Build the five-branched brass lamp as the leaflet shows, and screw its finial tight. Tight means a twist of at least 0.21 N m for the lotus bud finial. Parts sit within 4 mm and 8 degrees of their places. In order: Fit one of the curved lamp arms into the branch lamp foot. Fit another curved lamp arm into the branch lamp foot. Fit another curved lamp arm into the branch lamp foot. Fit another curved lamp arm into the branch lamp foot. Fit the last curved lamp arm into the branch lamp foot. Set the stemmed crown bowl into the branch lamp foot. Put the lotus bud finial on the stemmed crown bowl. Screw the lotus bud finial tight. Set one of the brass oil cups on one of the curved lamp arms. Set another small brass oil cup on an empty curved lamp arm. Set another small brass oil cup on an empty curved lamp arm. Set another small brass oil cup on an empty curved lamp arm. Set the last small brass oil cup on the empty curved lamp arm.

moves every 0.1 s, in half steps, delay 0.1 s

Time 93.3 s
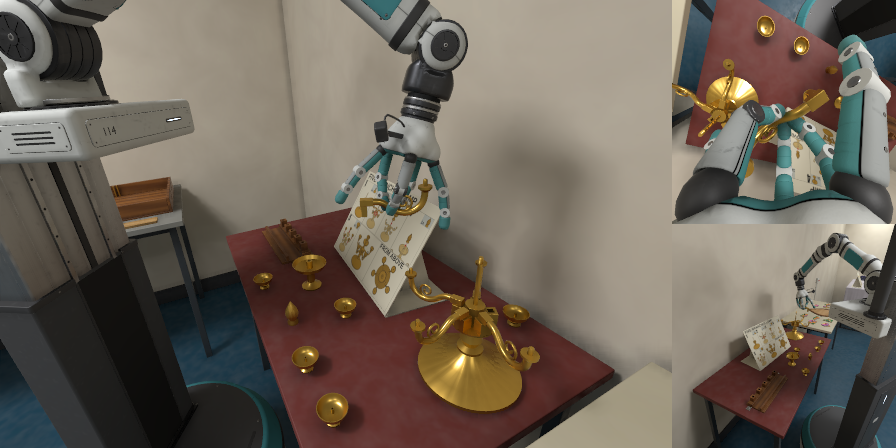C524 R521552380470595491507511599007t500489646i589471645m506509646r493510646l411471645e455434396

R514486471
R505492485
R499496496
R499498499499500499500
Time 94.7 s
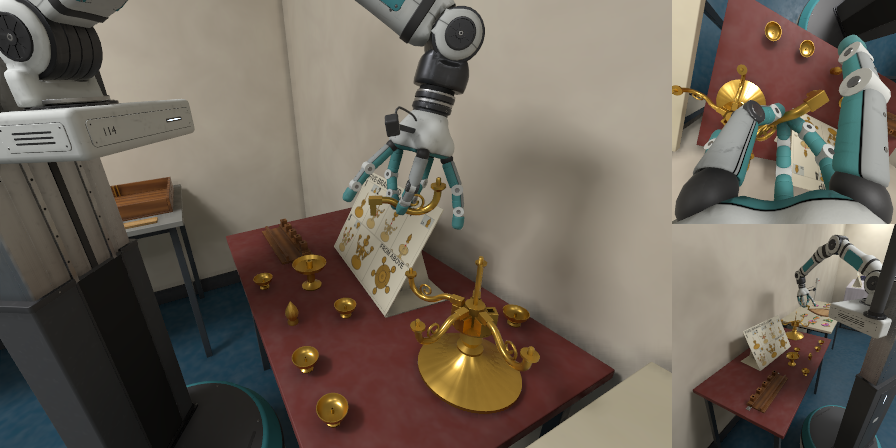C524 R524550376470595492508511599007t500488647i589471645m506509645r493509646l411471645e456436393

Rt499528480m493479486 B507500500
B515499500
B523499500
B529499500
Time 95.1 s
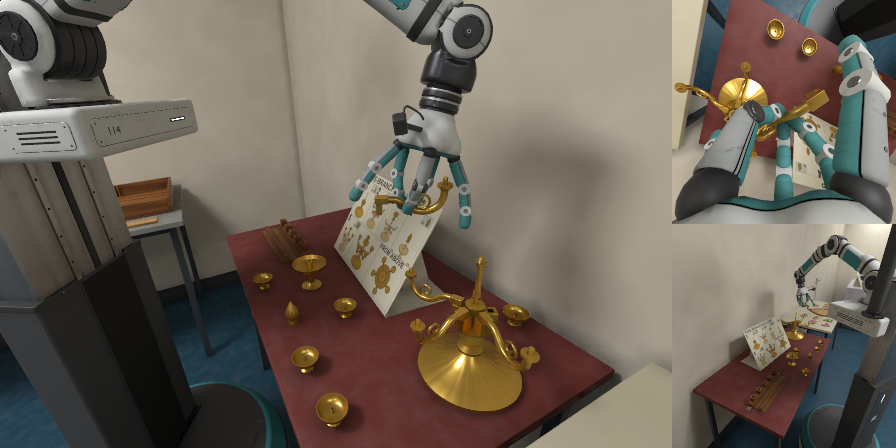C524 R528549375471595491508511599007t500488647i589471645m506509645r493509645l411471645e459437393

Rt499528479r508480486 B535499500
B539498500
B542498500
R496496498 B544498500
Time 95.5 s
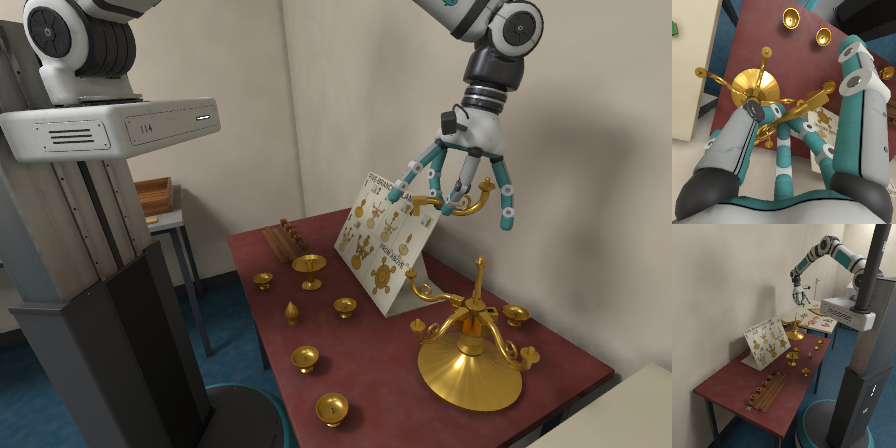C524 R544550372470595492508511599007t500488647i589471645m506509645r493509646l411471645e474437390

B544498500
B543498500
B540498500
B536499500
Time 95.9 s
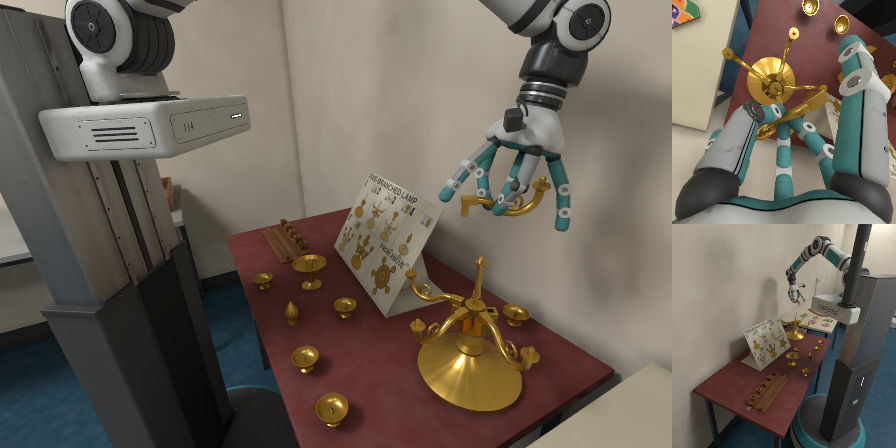C524 R563550369470595492508511599007t500488647i589471645m506509645r493509646l411471645e493436387

B530499500
Rt499528479m494480487 B524499500
Rt499528479 B516499501
Rt499528479 B509500500
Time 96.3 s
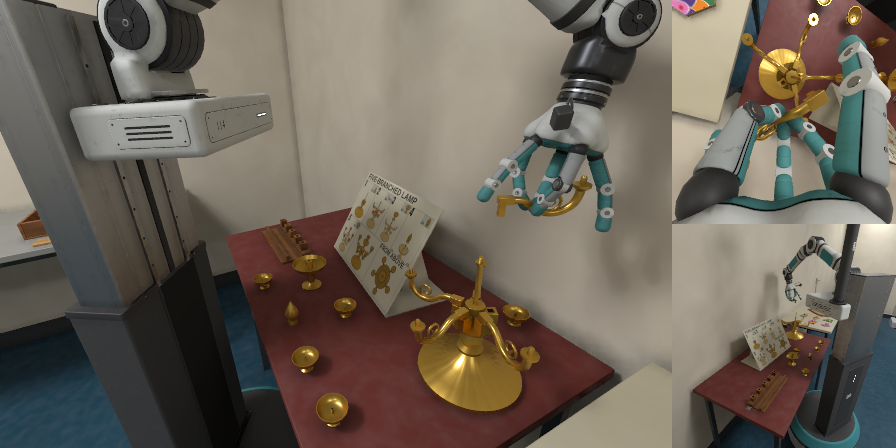C524 R575550367470595492508511599007t500488647i589471645m507509645r493509646l411471645e506436384

Rt499528478
Rt499528478
Rt499528479r507480486
Rt499528479
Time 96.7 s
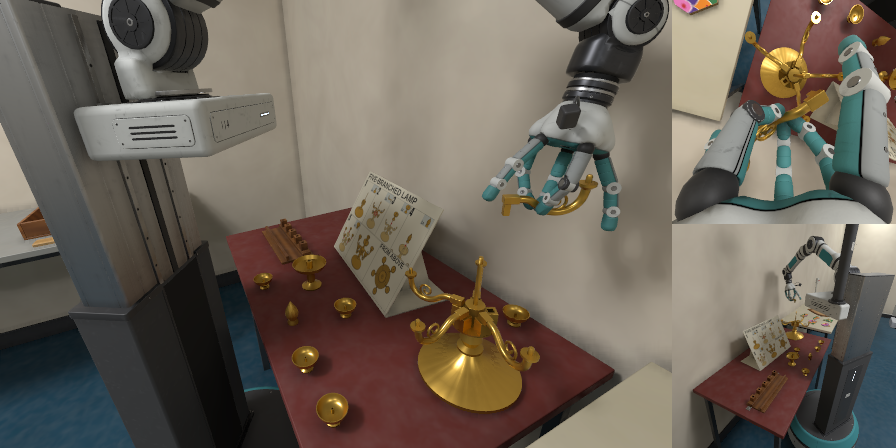C524 R576549367471595492508511599007t500488647i589471645m507509646r493509646l411471645e508436384

Rt499528479
Rt499528479
Rt499528479
Rt499528479m495480487
Rt499528479
Rt499529478
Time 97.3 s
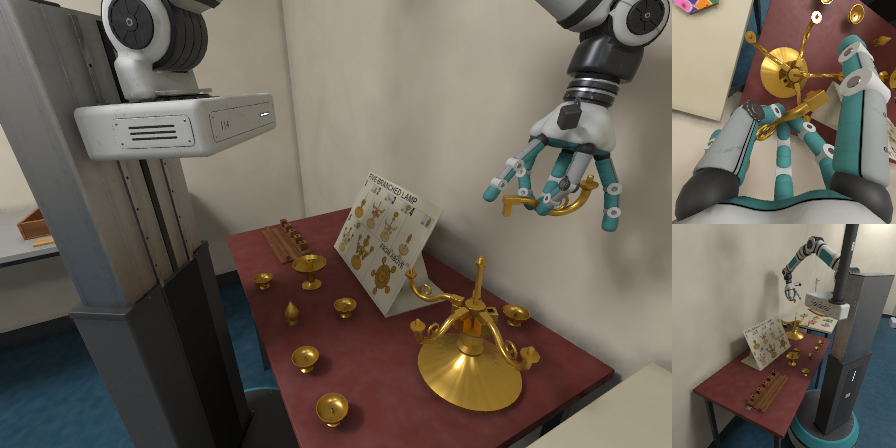C524 R576550366470595492508511599007t500488647i589471645m507509645r493509645l411471645e508436384

Rt499529478
R496502498t499529478
R502486496499500496500t499529478
R514454495499500490500t499529478
R522446494499500487500t499529478
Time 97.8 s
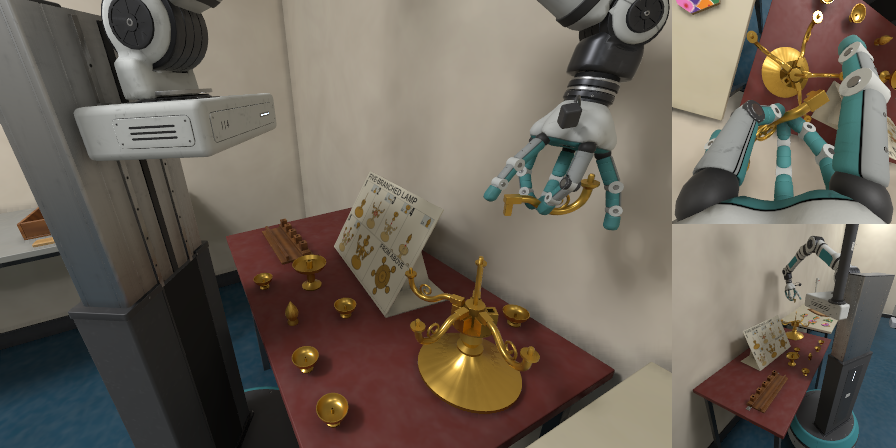C524 R577548366472596491508512599007t500488647i589471645m507509646r493509645l411471645e508436384

R516472494498500489500t499529478
R504522496t499529478
R490578498501500504500t499529478
R480614499502500509500t498529478r507480487
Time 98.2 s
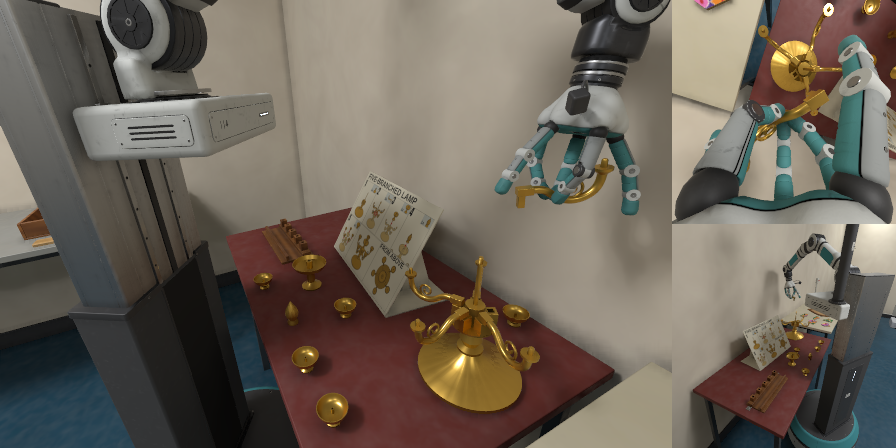C524 R580547365478597490509512599007t500488647i589471645m507509646r493509645l411471645e506433384

R480622499501500507500t498529478
R483614502500500506500t498529478
R487602501500500503500t498529478
R492588500501500501500t498529478m495480488
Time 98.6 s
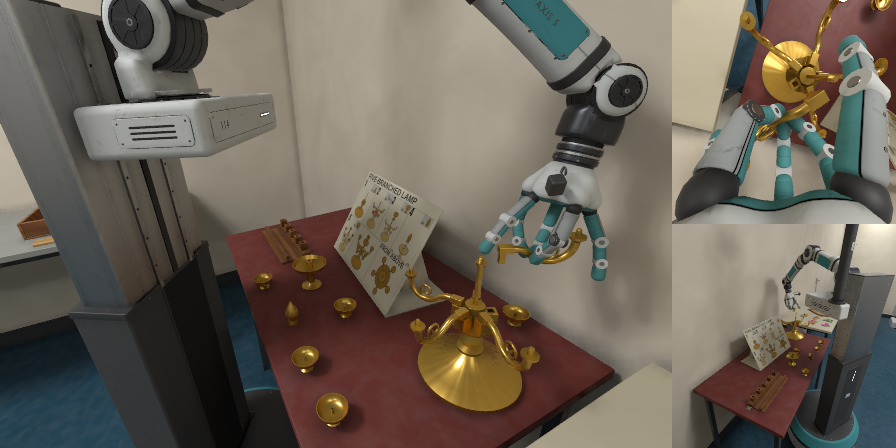C524 R577574366472595491508512599007t500488647i589471645m507509646r493509646l411471645e513449383

R493574498t498529478
R494560500500500500500t498529478
R494546500t498529478
R496528498t498529478
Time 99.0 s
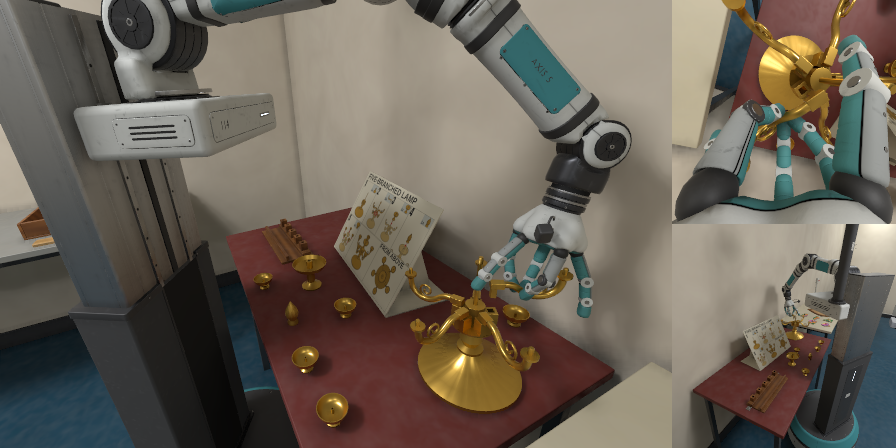C524 R576590366470595492508511599007t500488647i589471645m507509646r493509646l411471645e517462382

R499510499t498529478
R499500499t498529478
Rt498529478
Rt498529478
Rt498529478m496480488
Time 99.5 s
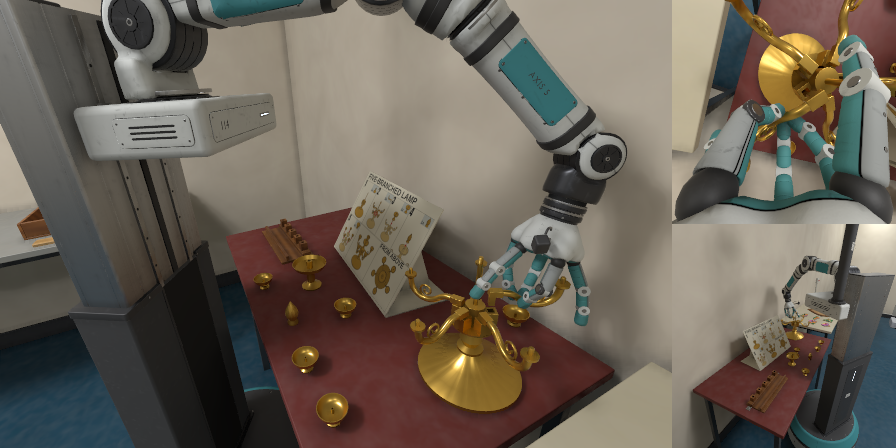C524 R575593366471595491508511599007t500488647i589471645m507509646r493509646l411471645e517466382

Rt498529478
R499500501497498500500t498529478
R500506503489494499500t498529478r506480487
R500508503487494498500t498529478
R500502500492496500500t498529478
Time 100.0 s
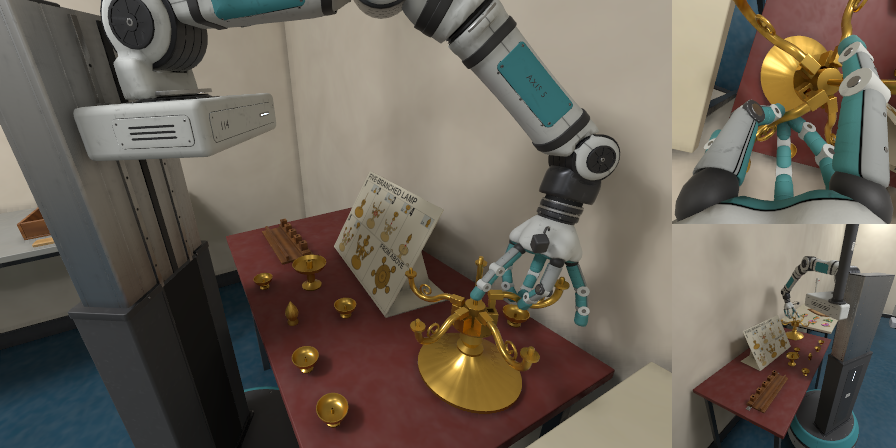C524 R576594366471595486505516599007t500488647i589471645m507509646r493509646l411471645e518467384

R499500499t498529478
R499504499t498529478
R499506499t498529478
R496506498t498529478
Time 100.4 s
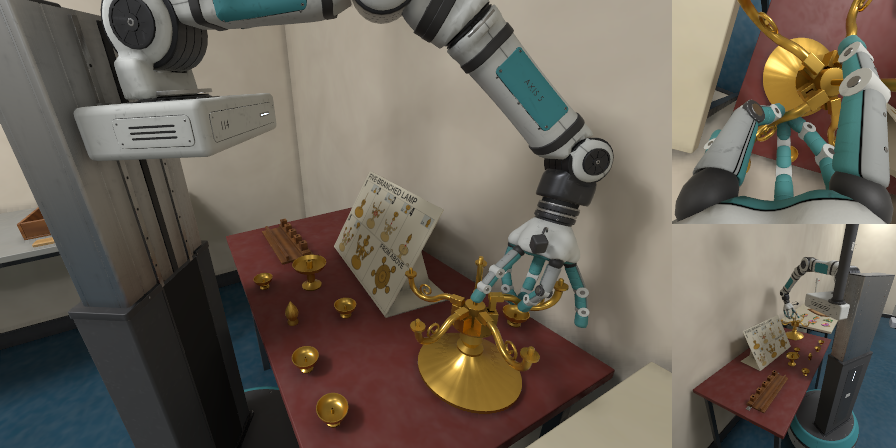C524 R576595366471594483504519598007t500488647i589471645m507509646r493509646l411471645e518468385

R496504498t498529478
R496500498t498529478
R496498498t498529478
R494496500t498529477
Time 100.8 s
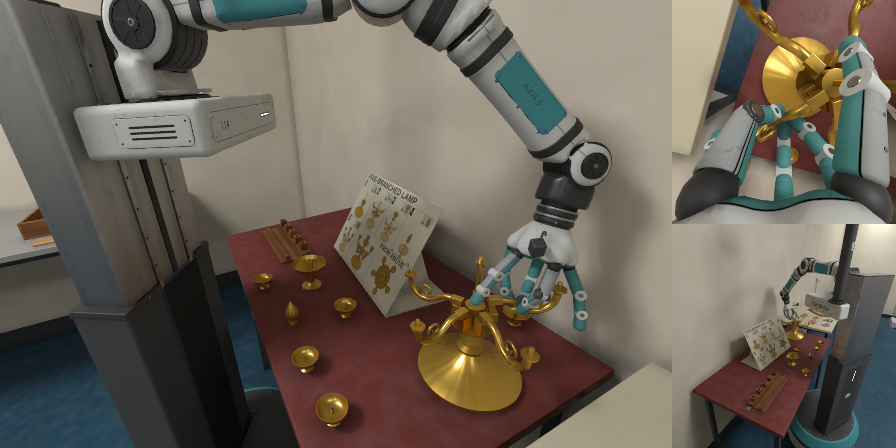C524 R576596366471594483504519598007t500488647i589471645m507509646r493509646l411471645e518469385

R496498501t498529477
R497504500t498529477
R499506499t498529477
Rt498529477
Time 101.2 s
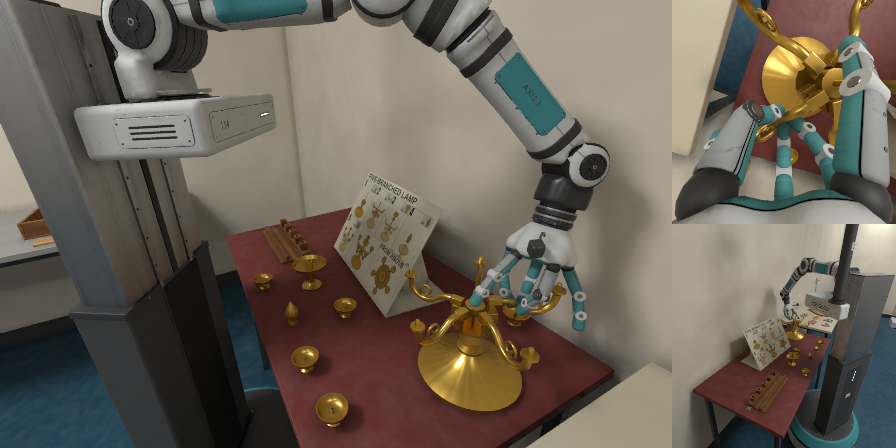C524 R575597366471594483504519598007t500488647i589471645m507509646r493509646l411471645e518469385

Rt498529477
Rt498529477
Rt498529477
R496498498t498529477
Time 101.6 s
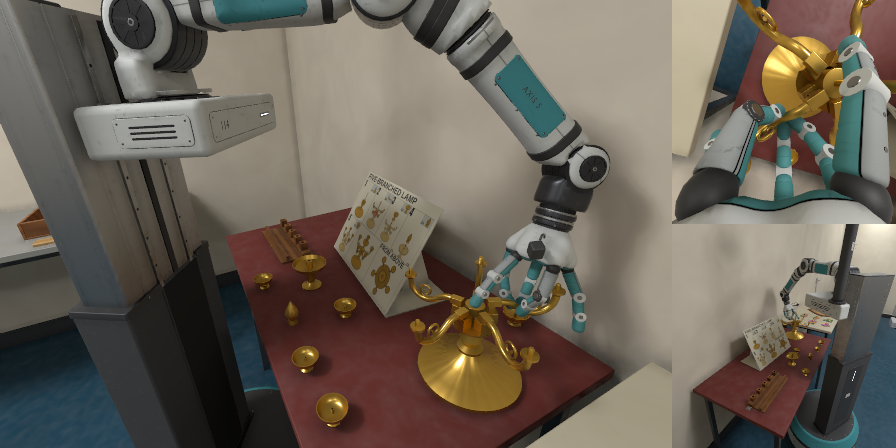C524 R575598366471594483504519598007t500488647i589471645m507509646r493509646l411471645e518470385

R496502498t498529477
R497506497t498529477
R499508499500498500500t498529477
R499506499t498529477
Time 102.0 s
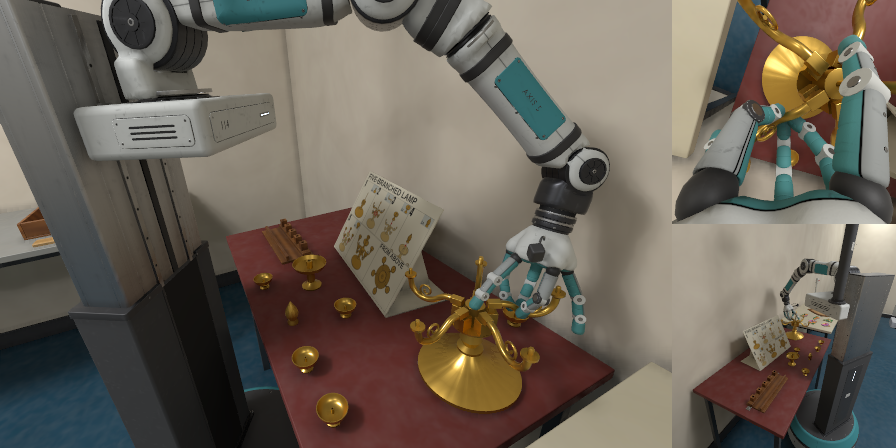C524 R575599366471594483504519598007t500488647i589471645m507509646r493509646l411471645e518471385

R497506500t498529477
R496504498500500500500t498529477
R499502499501500501500t498529477
Rt498529477
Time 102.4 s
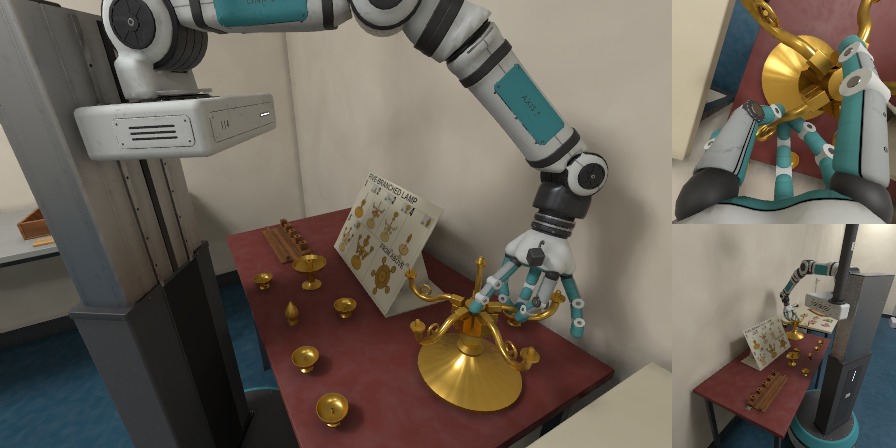C524 R575601366471594483503519598007t500488647i589471645m507509646r493509646l411471645e518473385

Rt498529477
Rt498529477
Rt498529477
Rt498529477
Rt498529477
Rt498529477m497480488
R499498499t498529477
Rt498529477
R497498497t498529477
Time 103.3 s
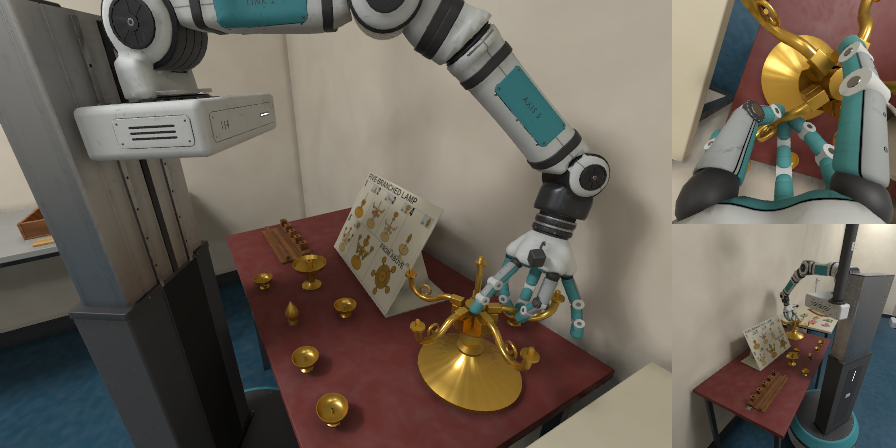C524 R576601366470594484503518598007t500488647i589471645m507509646r493509646l411471645e518474385

Rt498529477
Rt498529477
Rt499523484m494487492r505485491
Rt500508495m499495497r501495497
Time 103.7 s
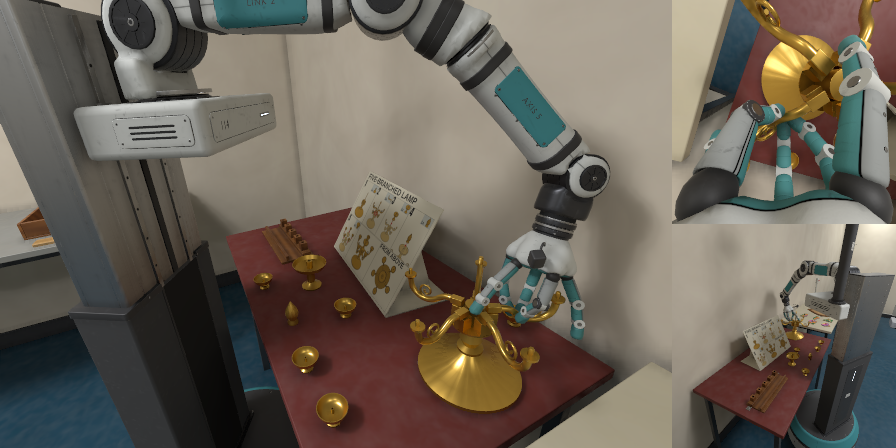C524 R576601366470594484503518598007t500489647i589471645m507509646r493509646l411471645e518474385

Rt500499500m501500500r499500500
Rm501500500
Rm501500500r500500499
Rt500500499r500500499
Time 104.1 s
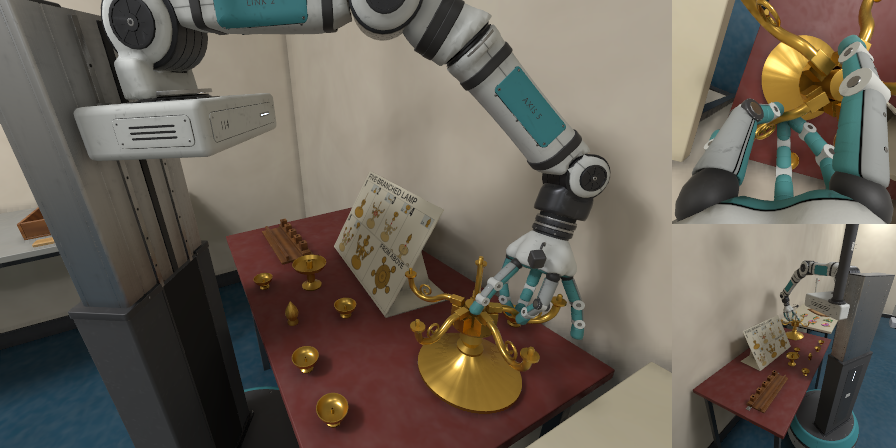C524 R576601366470594484503518598011t500486647i589471645m507511646r492511646l411471645e518474385

Rt500498499m502502499r498502499
Rt500493499i508497496m505505499r496506500l492497496
Rt500493500i513496492m506507500r495507501l487496493
Ri516495489m504505501r497504501l487496492
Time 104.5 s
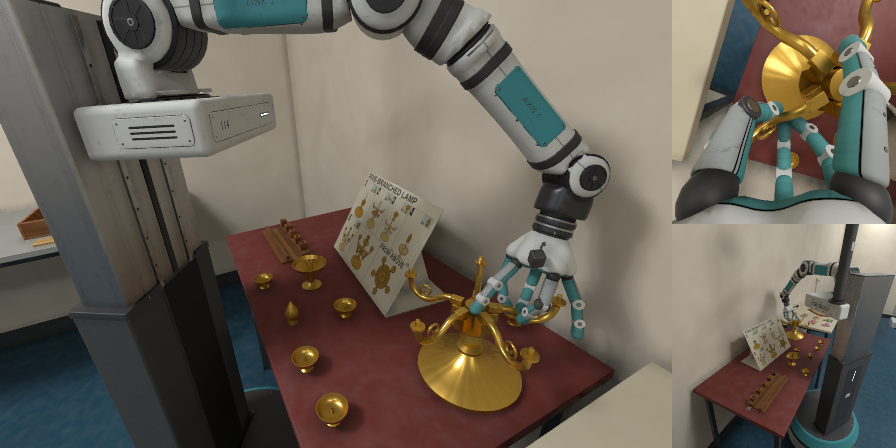C524 R576601366470594483503518598016t500484646i591471645m509513646r490513645l410471644e518474385

Ri514495489m501502501l487496491
Ri511496491l489496492
Rl492497493
Ri504499497l495498495
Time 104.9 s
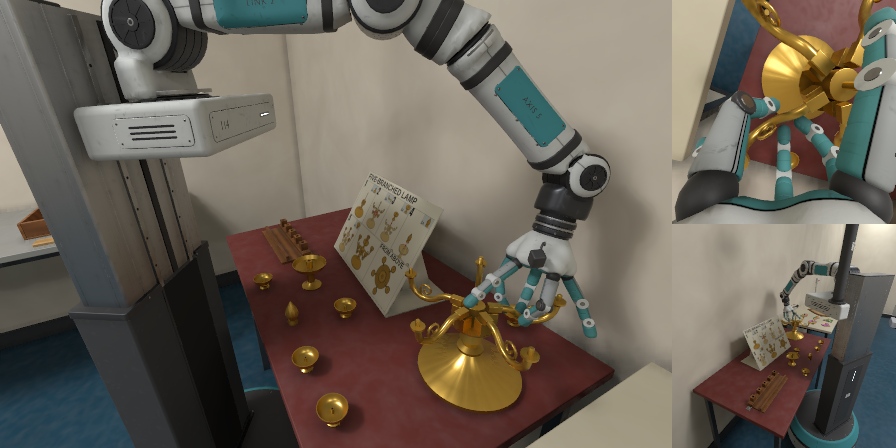C524 R576601366470594483503518598027t500479647i608465633m513517646r487517646l393465634e518474385

hold
Rt500499500i501500499m501501500r499501500l496499496
R501486501l496499496
R506470503
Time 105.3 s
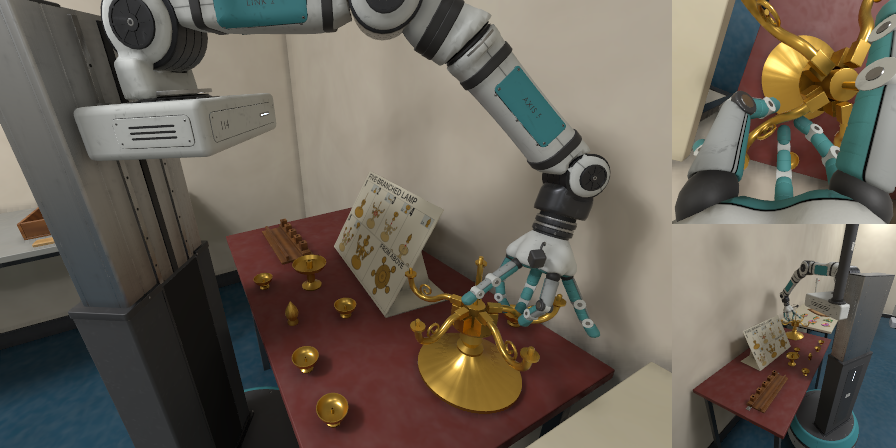C524 R576601366470594483503518598027t500478647i612464630m512517646r487517646l391465633e518474385

R508450506
R508432506
R502412509
R496398517500502500500i501500500
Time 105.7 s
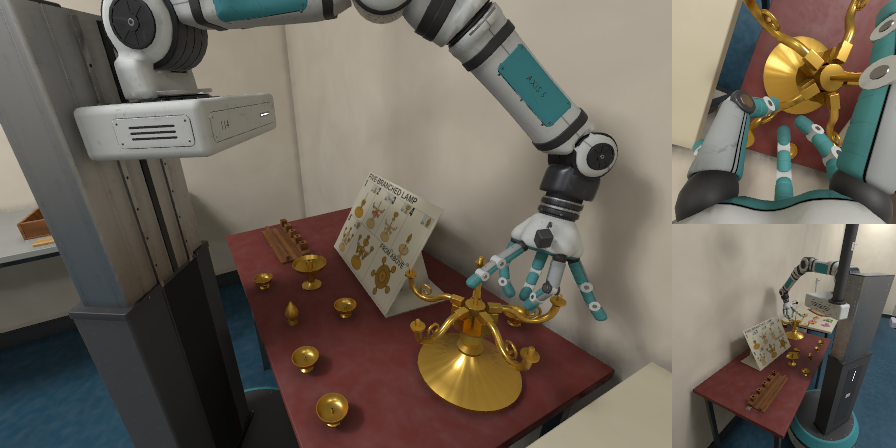C524 R578591367471594483503518598029t500478647i612464629m513518646r487518646l391465633e518466386

R487398542501508501500
R474406567501512501500
R465418583501518501500
R462426592504524502500
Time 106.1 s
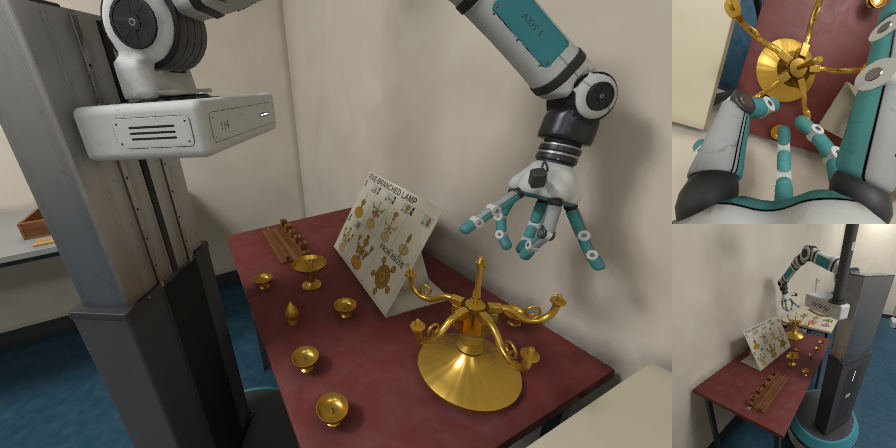C524 R575570376470594485508518598029t500478647i613464629m513518646r486518646l391465633e514447390

R459436594506526500500
R457442598506528500500
R454450601504528502500
R454456604504528502500
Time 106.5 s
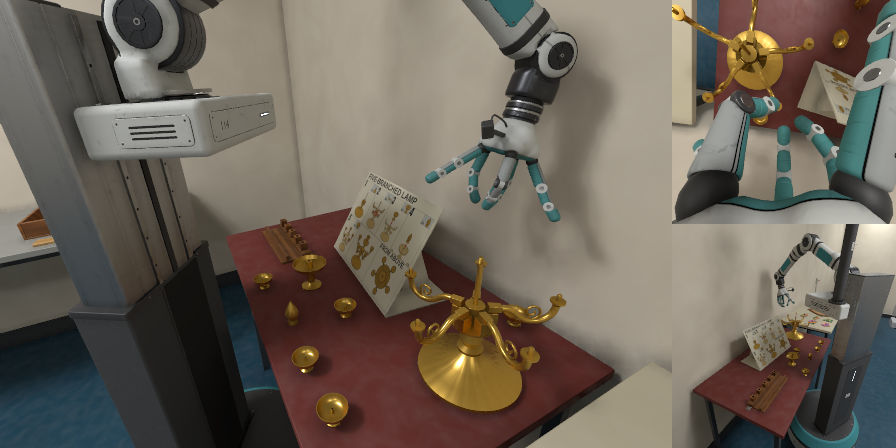C524 R567556398469595493527515595029t500478647i613464629m513518646r486518646l391465633e507432398

R452464605506528500500
R452470608506528500500
R451476609506528500500
R451480609504528499500
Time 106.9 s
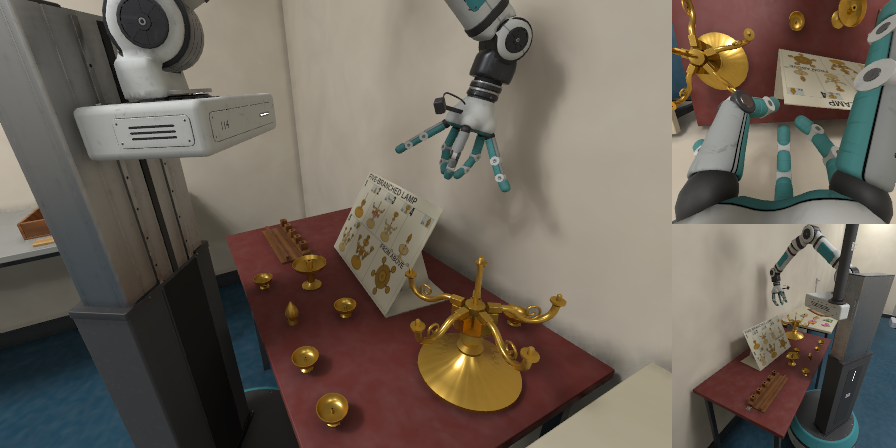C524 R557548421468595502546513588029t500478647i613464629m513518646r486518646l391465633e499422407

R451486609504528499500
R448490609506528497500
R448496609506528497500
R449500611504528499500
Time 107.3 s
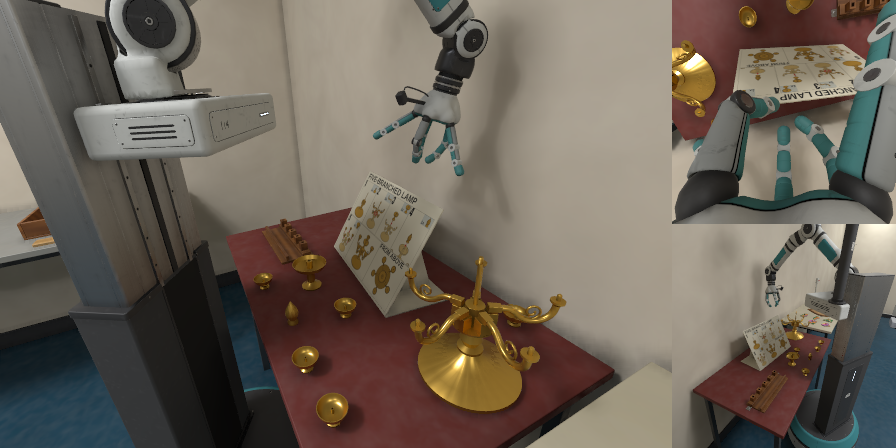C524 R547544446472595511563510577029t500478647i613464629m513518646r486518646l391465633e492417415

R449508611504528499500
R449512611506528497500
R448514609506526497500
R449518608504526496500
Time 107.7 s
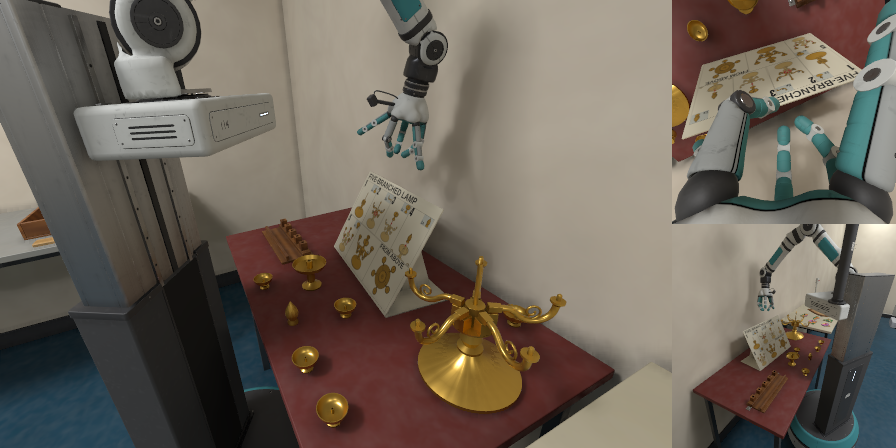C524 R537546471476595519578507562029t500478647i613464629m513518646r486518646l391465633e487415425

R449524608504528496500
R449526608503528497500
R449530608503528497500
R451534607504528496500
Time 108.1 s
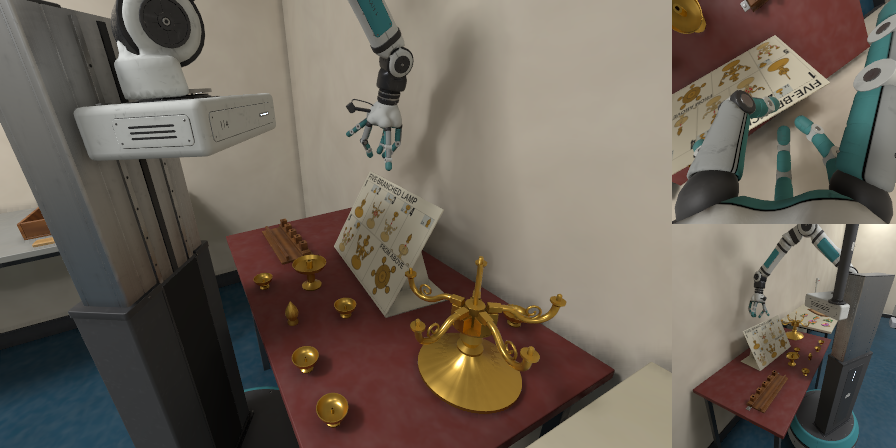C524 R526551496483595525589504545029t500478647i613464629m513518646r486518646l391465633e482417436

R451536604504526496500
R454536598504524496500
R459534591503520497500
R463530582503516497500
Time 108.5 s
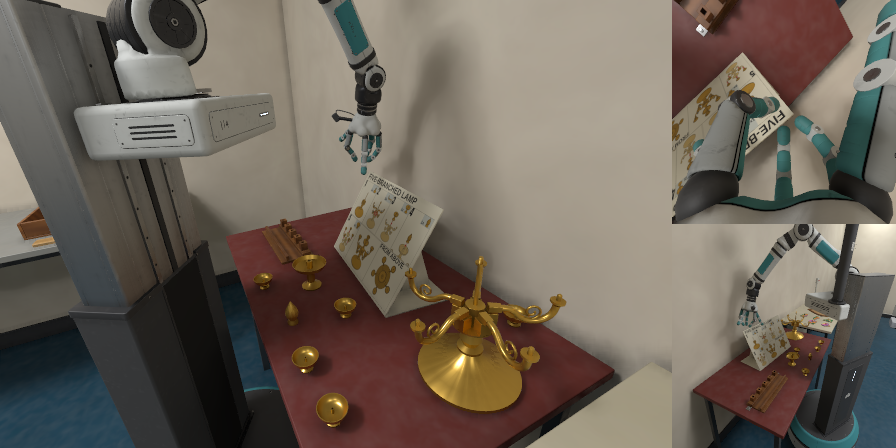C524 R516559519491595529596501527029t500478647i613464629m513518646r486518646l391465633e477423449

R468524569501510499500
R472518558501506499500
R478508547
R481502536501502499500
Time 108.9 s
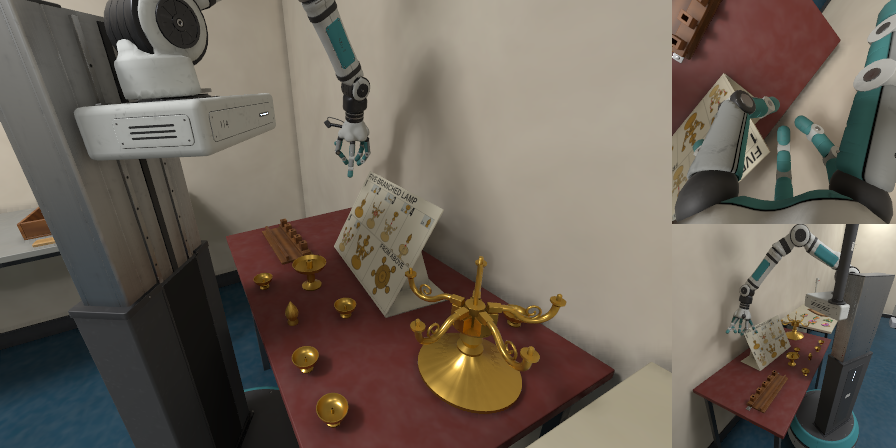C524 R510565535494595530598501518029t500478647i613464629m513518646r486518646l391465633e473431458

R488500519
R495498507
hold
hold
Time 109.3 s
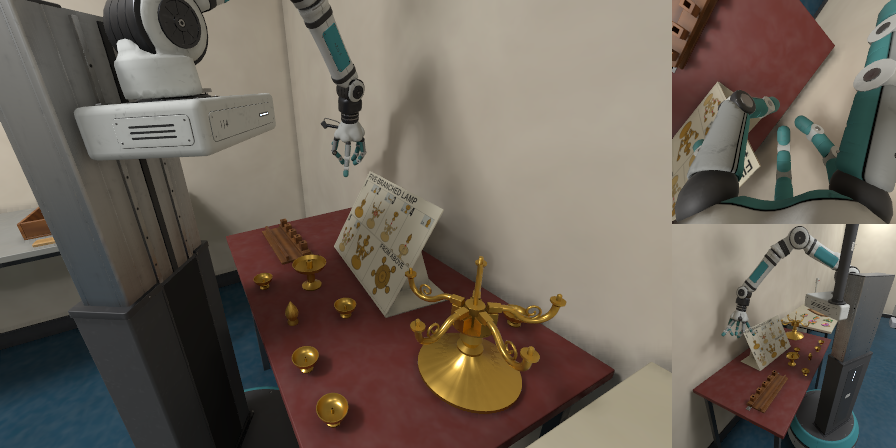C524 R507565541495595530599500517029t500478647i613464629m513518646r486518646l391465633e472433460

hold
hold
B499495500
B497486500
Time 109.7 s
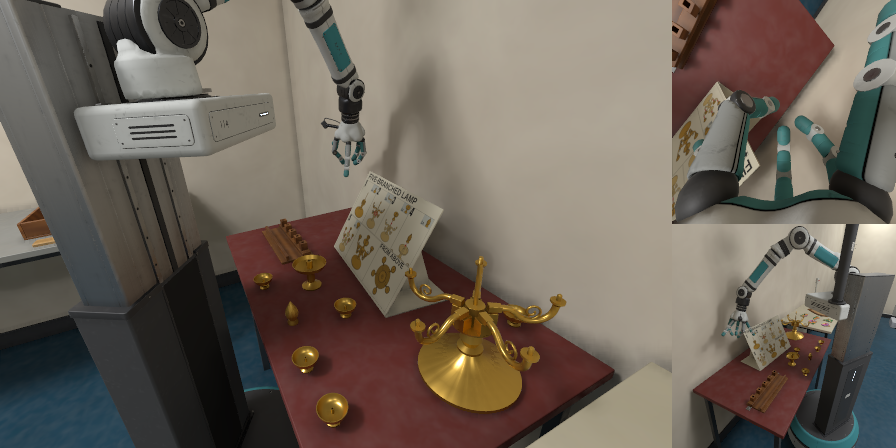C524 R508565541495595530599500517029t500478647i613464629m513518646r486518646l391465633e472433460

B495477500
B493468500
R496496496 B491459500
B490451500
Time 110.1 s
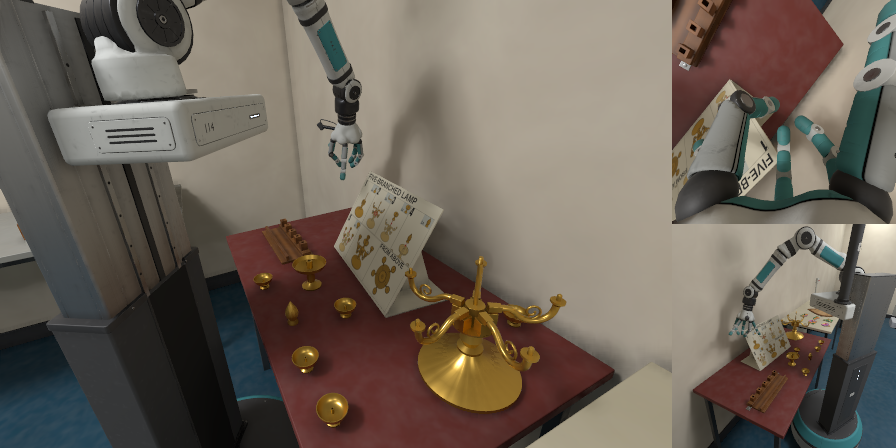C524 R504565529495595530599500517029t500478647i613464629m513518646r486518646l391465633e469432451

B488446500
B487441500
B486437500
B486435500
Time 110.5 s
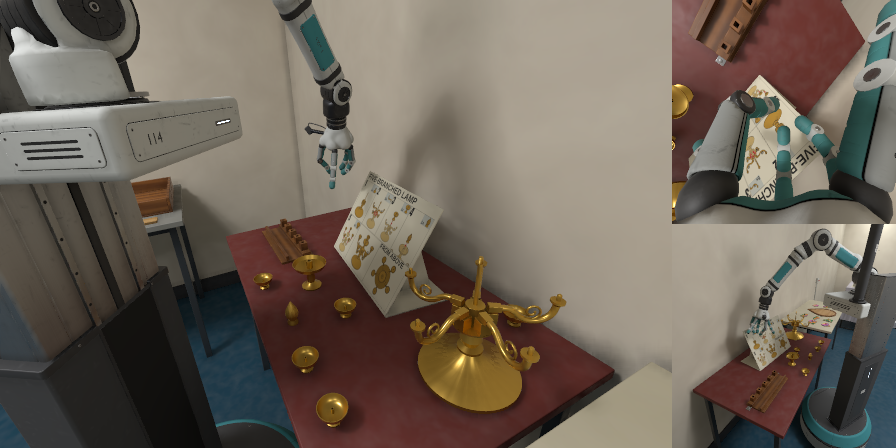C524 R495565506495595530599500517029t500478647i613464629m513518646r486518646l391465633e460433429

B486434500
B486434500
B486436500
B487440499
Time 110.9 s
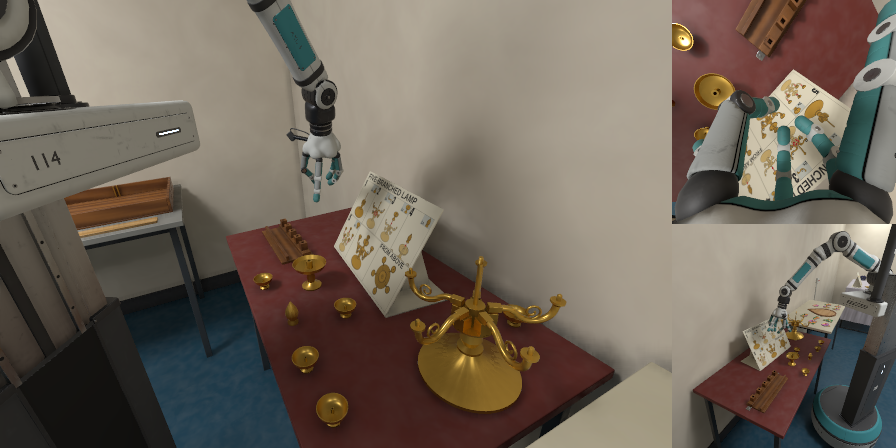C524 R485565478495595530599500517029t500478647i613464629m513518646r486518646l391465633e450433401

B488445499
B490451500
B491458500
B493466500
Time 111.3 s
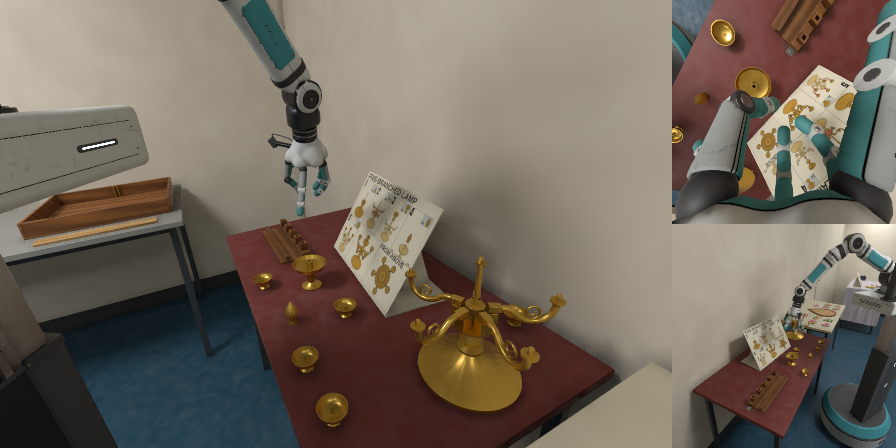C524 R477565455495595530599500517029t500478647i613464629m513518646r486518646l391465633e442433378

B494475500
B496485500
B499494500
hold
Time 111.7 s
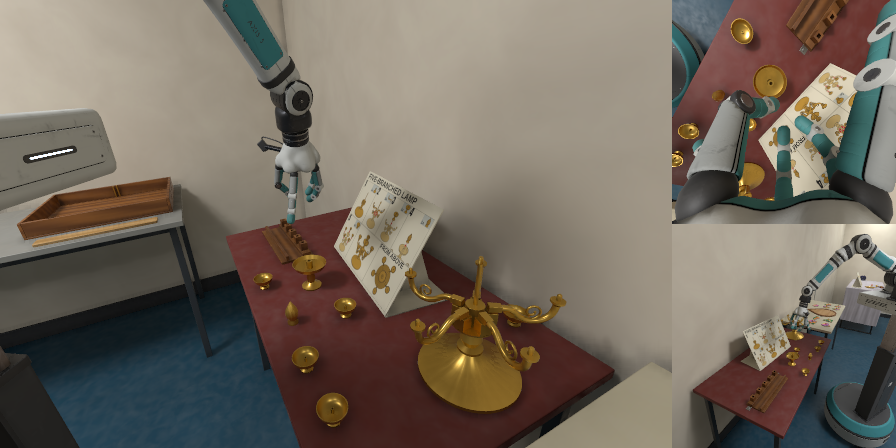C524 R473565446495595530599500517029t500478647i613464629m513518646r486518646l391465633e437434367

hold
hold
hold
hold
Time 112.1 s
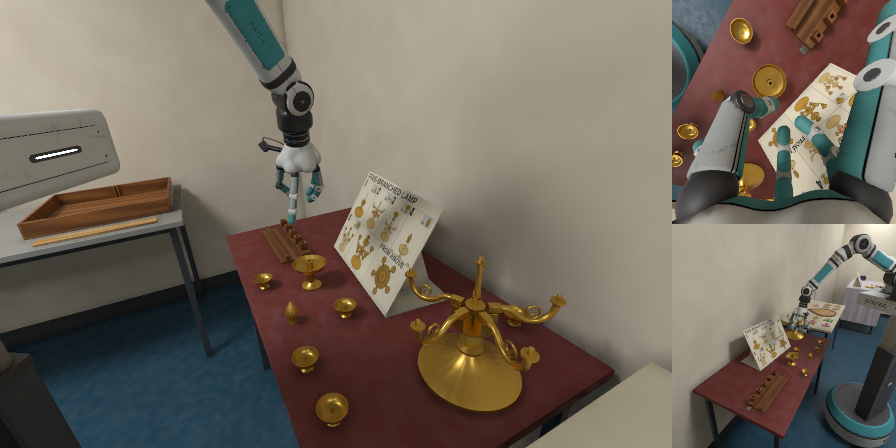C524 R474565447495595530599500517029t500478647i613464629m513518646r486518646l391465633e438433366

hold
hold
R499510499
R499526499
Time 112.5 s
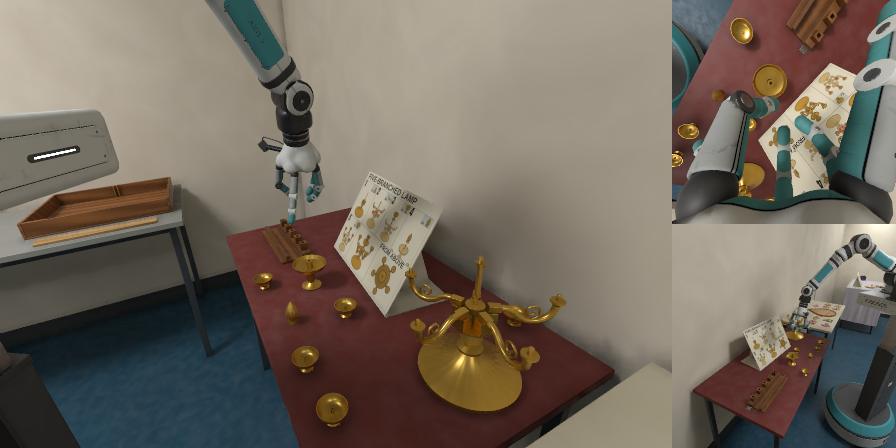C524 R473565446495595530599500517029t500478647i613464629m513518646r486518646l391465633e438433366

R500546497
R501562499
R500580497
R500592497
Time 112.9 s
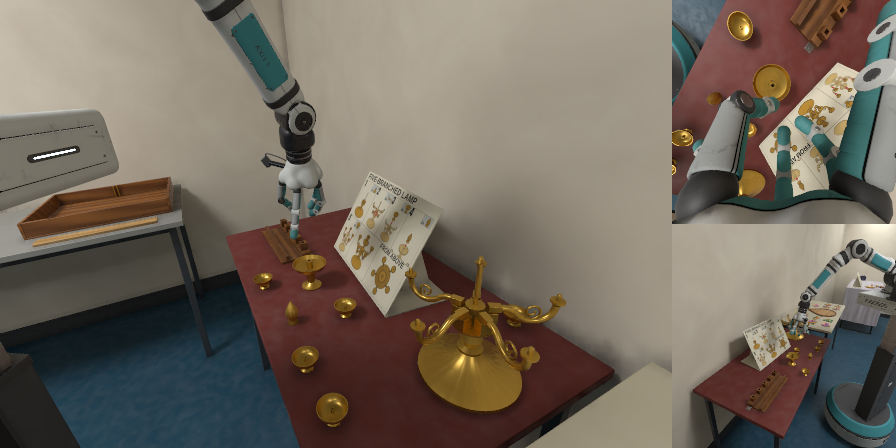C524 R474577447495595530599500517029t500478647i613464629m513518646r486518646l391465633e440440369

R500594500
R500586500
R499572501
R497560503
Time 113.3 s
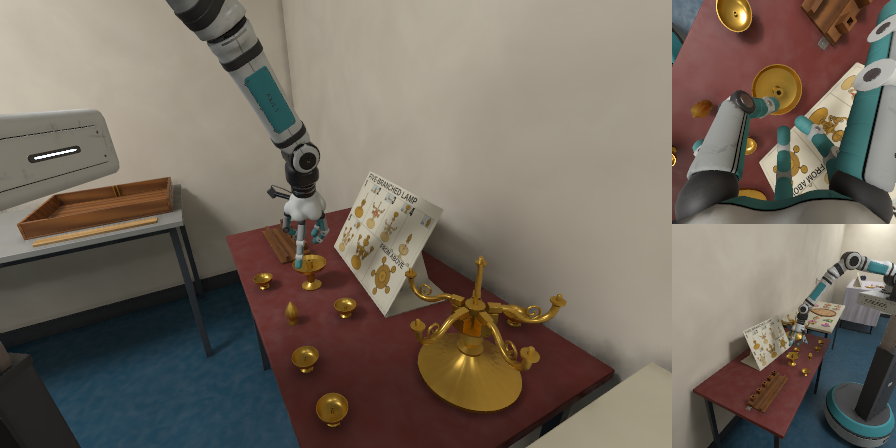C524 R474597447495595530599500517029t500478647i613464629m513518646r486518646l391465633e443456374

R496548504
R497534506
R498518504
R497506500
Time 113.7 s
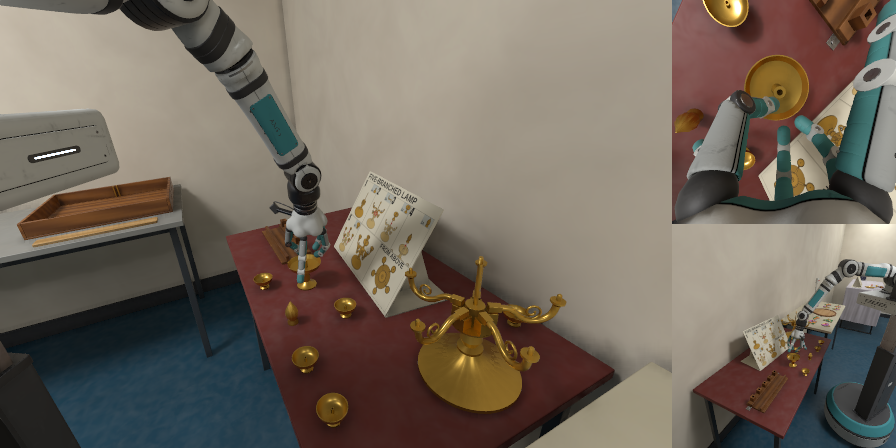C524 R474607448495595530599500517029t500478647i613464629m513518646r486518646l391465633e443467376

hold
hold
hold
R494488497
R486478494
